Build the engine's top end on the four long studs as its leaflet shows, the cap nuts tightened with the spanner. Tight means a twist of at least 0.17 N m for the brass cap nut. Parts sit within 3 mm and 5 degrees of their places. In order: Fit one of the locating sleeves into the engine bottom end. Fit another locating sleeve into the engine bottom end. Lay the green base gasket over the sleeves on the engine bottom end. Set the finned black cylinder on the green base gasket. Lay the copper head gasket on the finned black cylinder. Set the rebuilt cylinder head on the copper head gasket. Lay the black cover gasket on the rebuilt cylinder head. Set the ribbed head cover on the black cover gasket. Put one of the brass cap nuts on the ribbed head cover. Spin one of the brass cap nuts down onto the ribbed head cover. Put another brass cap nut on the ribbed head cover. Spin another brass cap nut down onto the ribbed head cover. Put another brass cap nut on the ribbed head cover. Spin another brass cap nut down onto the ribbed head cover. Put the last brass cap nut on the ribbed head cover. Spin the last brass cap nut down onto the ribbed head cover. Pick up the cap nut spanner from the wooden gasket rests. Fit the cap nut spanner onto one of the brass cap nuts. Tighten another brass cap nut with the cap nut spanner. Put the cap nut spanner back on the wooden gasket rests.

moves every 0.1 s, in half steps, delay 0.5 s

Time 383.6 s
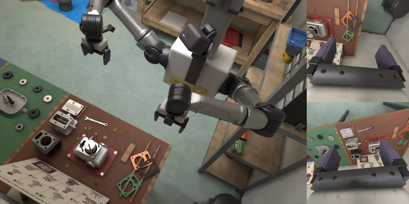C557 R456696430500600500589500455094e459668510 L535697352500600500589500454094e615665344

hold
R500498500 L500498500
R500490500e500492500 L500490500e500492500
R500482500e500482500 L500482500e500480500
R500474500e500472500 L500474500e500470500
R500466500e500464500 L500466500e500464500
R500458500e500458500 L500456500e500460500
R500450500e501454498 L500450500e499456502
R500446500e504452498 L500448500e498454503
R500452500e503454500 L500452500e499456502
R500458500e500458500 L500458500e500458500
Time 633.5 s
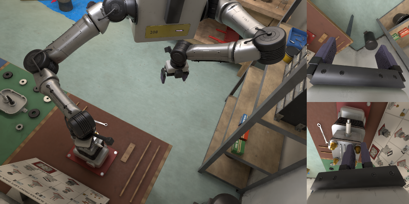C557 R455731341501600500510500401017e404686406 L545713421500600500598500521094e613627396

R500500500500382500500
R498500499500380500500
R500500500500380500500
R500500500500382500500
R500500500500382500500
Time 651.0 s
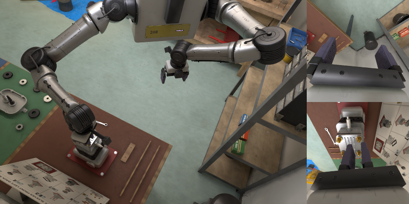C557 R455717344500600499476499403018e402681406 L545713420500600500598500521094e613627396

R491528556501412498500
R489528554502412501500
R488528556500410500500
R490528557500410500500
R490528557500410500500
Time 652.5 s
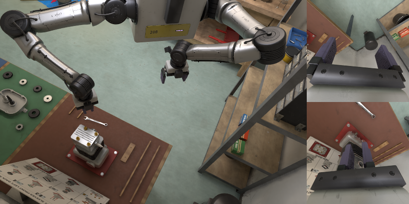C557 R447736387500600499581500559022e385659431 L545713421500600500598500521094e613627396

R498620513500480500500
R498614506500490500500e523576490
R500592503e522560487
R501564498e518544493
R498534499
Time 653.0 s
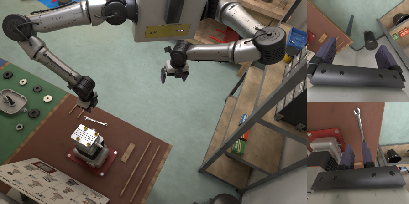C557 R446760398500600499534500594022e386668431 L545713421500600500598500521094e613627396

hold
hold
hold
R502514501
R504530501502502501500
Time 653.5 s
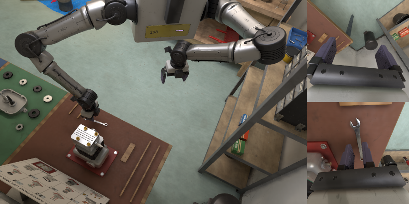C557 R446781399501600500530500595022e391683430 L545713421500600500598500521094e612627396

R506534502
R502526501
R497522500
R498518499
R502512501
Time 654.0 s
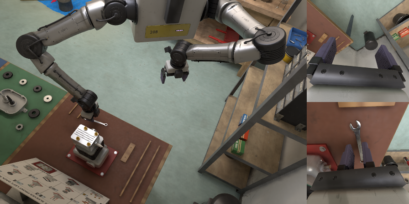C557 R446784399500600500531500595022e391685430 L545713421500600500598500521094e612627396

R502504501
hold
R498500499500500500478
hold
hold
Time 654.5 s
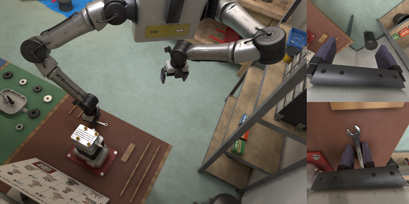C557 R446790399500600500531500595022e393689429 L545713421500600500598500521094e612627396

hold
hold
hold
hold
hold
R500474500
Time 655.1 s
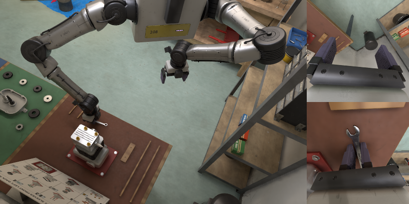C557 R446790399500600500531500595013e393689429 L545713421500600500598500521094e612627396

R501444498500498500500
R499414494500492500500
R499396492500482500500
R499388484500460500500
R498394476500440500500
R498410469502426501500
R499426464502418501500
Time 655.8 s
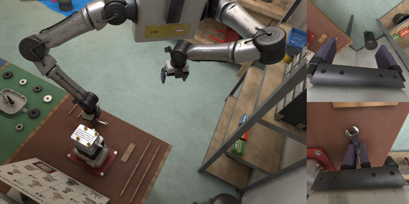C557 R446782399500600500530500595012e390682430 L545713421500600500598500521094e613627396

R499434462500412500500
R497436463500412500500
R497436463500412500500
R499438464500414500500
R497438463500414500500
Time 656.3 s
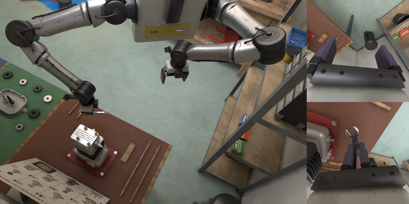C557 R445756393499600500482500598012e386666430 L545713421499600500598500521094e613627396

R497436463500412500500
R497436463500412500500
R499444464500416500500
R498472469500428500500
R500504477500442500500
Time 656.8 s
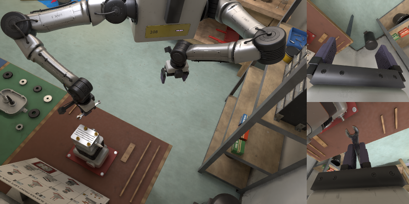C557 R445738383499600499417500555012e385660429 L545713421500600500598500521094e612627396

R500526487498466499500
R500534497
R500524500
hold
hold
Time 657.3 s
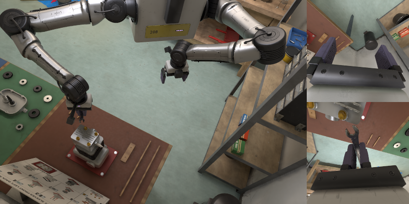C557 R444726374500600499401500485012e386660428 L545713420500600500598500521094e612627396

hold
R498500496502498501500
R499500492502496501500
R503500490
R505500494
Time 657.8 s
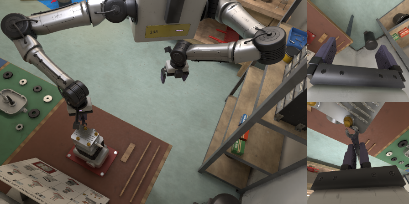C557 R444732373501600499403500476012e386662427 L545713421500600500598500521094e612627396

R507500490
R508500489499502502500
R512500491499516502500
R514498498500532500500
R517498500498542499500
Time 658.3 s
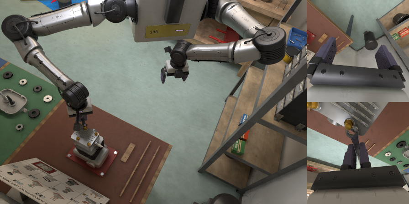C557 R445732372500600500403500474012e387664426 L545713421500600500598500521094e612627396

R520498500498548499500
R521498498498552499500
R522498497500554500500
R522500494500552500500
R520500493498550499500
